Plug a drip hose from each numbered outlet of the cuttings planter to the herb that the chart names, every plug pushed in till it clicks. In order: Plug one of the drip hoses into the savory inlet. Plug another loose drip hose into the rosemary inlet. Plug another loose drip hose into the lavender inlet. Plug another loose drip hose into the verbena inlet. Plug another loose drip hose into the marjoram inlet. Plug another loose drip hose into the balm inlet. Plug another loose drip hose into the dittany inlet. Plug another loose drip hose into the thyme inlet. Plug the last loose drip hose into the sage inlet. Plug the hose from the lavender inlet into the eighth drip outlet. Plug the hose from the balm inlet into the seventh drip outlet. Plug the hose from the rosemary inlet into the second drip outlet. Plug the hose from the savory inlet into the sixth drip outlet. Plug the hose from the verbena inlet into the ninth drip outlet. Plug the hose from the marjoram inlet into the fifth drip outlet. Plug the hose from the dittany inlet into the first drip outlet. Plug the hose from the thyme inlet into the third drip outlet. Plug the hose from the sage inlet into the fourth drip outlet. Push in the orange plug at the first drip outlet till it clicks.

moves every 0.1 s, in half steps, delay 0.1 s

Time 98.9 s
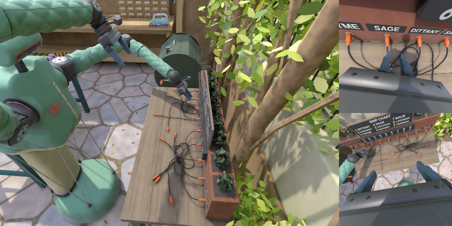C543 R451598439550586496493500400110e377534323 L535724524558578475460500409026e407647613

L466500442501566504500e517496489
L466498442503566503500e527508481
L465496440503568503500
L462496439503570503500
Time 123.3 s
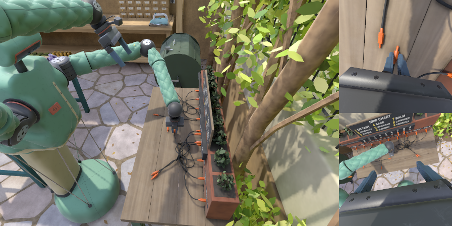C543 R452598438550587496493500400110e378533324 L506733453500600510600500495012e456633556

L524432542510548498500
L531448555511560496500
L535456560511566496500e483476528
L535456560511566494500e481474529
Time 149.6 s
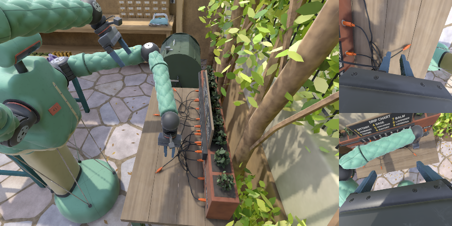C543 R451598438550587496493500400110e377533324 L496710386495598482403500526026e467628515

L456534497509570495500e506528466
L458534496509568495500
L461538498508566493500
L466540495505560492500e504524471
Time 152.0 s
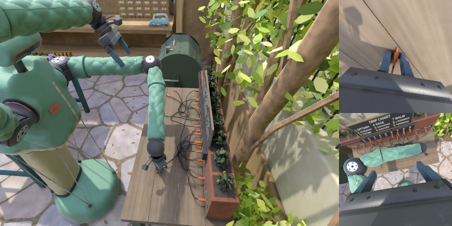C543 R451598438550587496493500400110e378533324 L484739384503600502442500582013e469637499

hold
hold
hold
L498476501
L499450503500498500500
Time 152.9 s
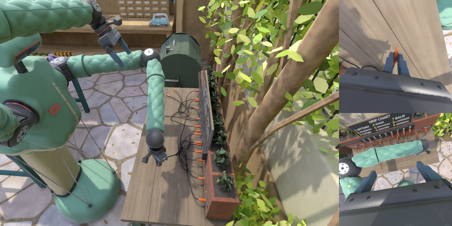C543 R451598438550586496493500400110e377533324 L485721388502600502430500572013e467626506

L543466569493430505500
L545468569493430505500e492494569
L542468568493430503500e489490568
L540466566492430501500e488488564
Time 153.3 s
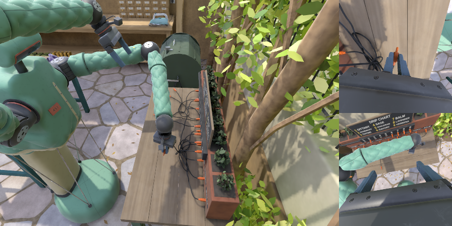C543 R452598438550587496493500400110e377533324 L494715402499600496404500527013e465624522

L540464568492428501500e486490565
L540466568492428501500e484490561
L543468569491428499500e483492562
L542468568493430498500e482490556
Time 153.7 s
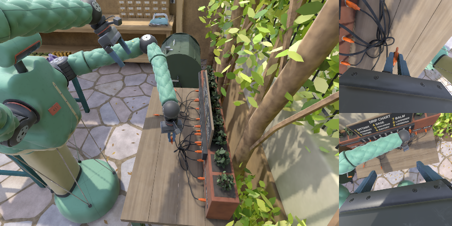C543 R451598438550586496493500400110e377533324 L503708417503599490403500474013e461619537

L543470569494428496500e481488552
L540470568494430496500e481484546
L540472566494432496500e482486539
L542472568495428493500e483484534
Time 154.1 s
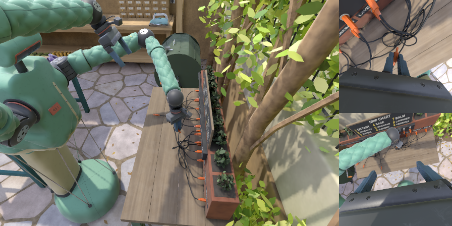C543 R451598438550587496493500400110e377533324 L513702432511599488430499428013e456614549

L543482565497430493500e486490526
L550486567497430493500e490492519
L555490563499432492500e496494506
L561492554499440492500e502494493
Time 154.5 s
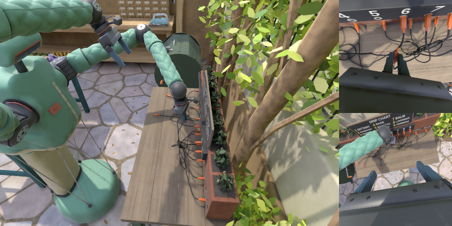C543 R451598438550587496493500400110e377533324 L524700446521598494475500403013e452611555

L557500532500462496500
L546506509501486497500
L528504500
hold
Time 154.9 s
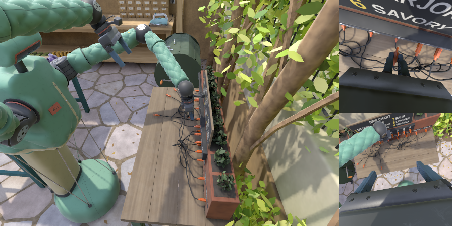C543 R452598438550587496493500400110e378533324 L534701450524597499493500400013e454611553

L497496499
hold
L497496499
L506500498
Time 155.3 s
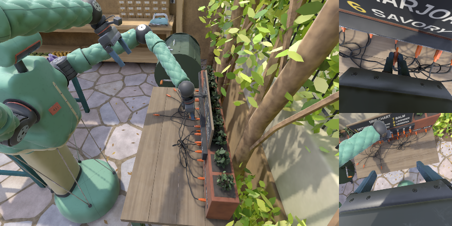C543 R451598438550586496493500400110e377533324 L534701450524597498493500400013e454611553

L516508496500500496500
L520510497500500494500
L518504497
L516498498
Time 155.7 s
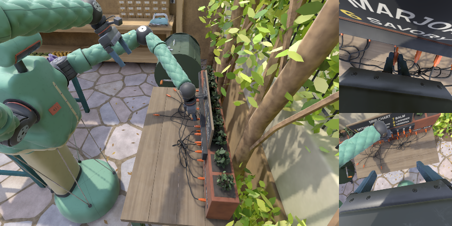C543 R452598438550587496493500400110e377533324 L538703449527596498493500400013e455613551

L516496498501500502500
L518496497e512512476
L520496497e509508479
L516496498
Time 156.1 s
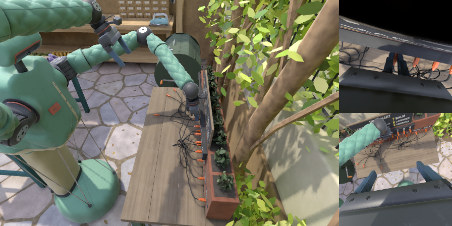C543 R451598438550586496493500400110e378533324 L541703449524597499493500400013e456614549

hold
L515498499499500492500
L515498499499502485500
L512498498499502485500
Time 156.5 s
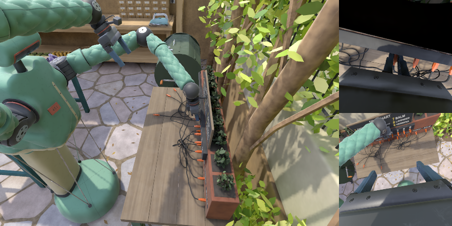C543 R451598438550587496493500400110e378533324 L542703449528596498492500400013e456614549

hold
hold
hold
hold
L502496499
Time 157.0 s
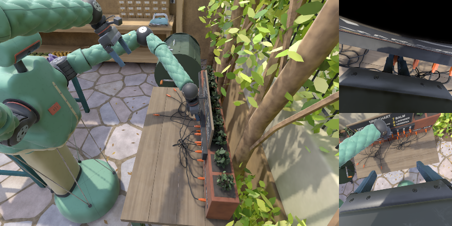C543 R451598438550587496493500400110e378533324 L542703449529596498493500400013e456614549

L500496500499500496513
L498496501
hold
hold
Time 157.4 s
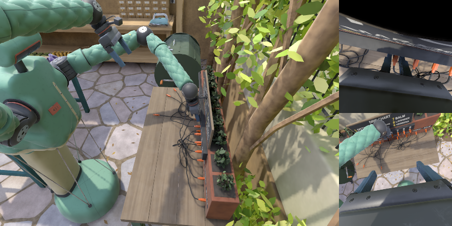C543 R452598438550587496493500400110e378533324 L542703449530595498493500400026e455614550

L496492500
L489474500
L479458501499504498500
L454464515499526498500e482490537
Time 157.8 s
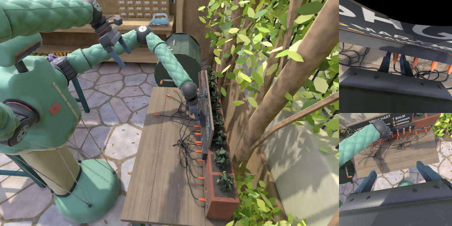C543 R452598438550587496493500400110e377533324 L540699450531595497491500400026e454612552

L429482528499548498500e469502567
L421500536499564496500e464522582
L427512538499570496500e464538582
L436520541499574498500e465544577
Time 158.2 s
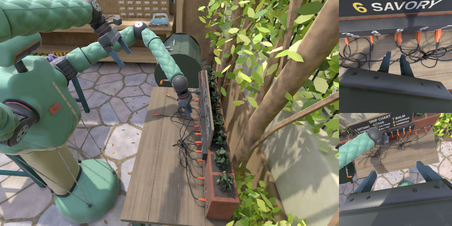C543 R451598438550586496493500400110e377533324 L525698457529594483451500413026e445613570

L447520537497572499500e468548568
L453520535497572497500e469550561
L453518535497574497500e471550554
L453518535497572499500e474550546
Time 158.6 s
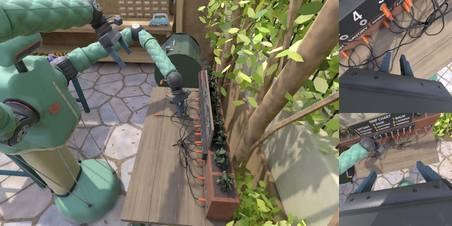C543 R452598438550587496493500400110e378533324 L515703465518593469413500451026e437621584

L451518535496572500500e478550538
L453518535496572500500e481546530
L453518535496574500500
L453518535498572501500
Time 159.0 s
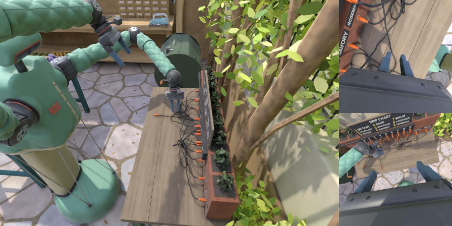C543 R451598439550587496493500400110e377534324 L505707473499592461400500503026e431631593

L453516535498572501500e496532508
L453516535496572501500e501526502
L453518535497574503500e503528501
L454516536497572503500e507524495
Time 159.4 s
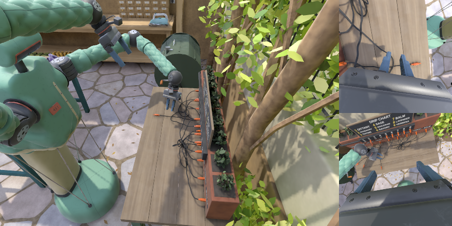C543 R451598438550587496493500400110e377533324 L495712480478591465416500554026e429636596

L454518536497572503500e510518492
L453518535497572503500
L453516535499574503500
L453518535499572503500e515512484
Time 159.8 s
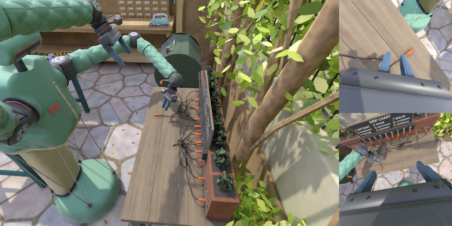C543 R451598439550586496493500400110e378533324 L486716488461590480455500589026e429640595

L453518535500572504500e514508486
L457524533501570504500e514512486
L464530530501564504500e517510483
L484542519501540502500
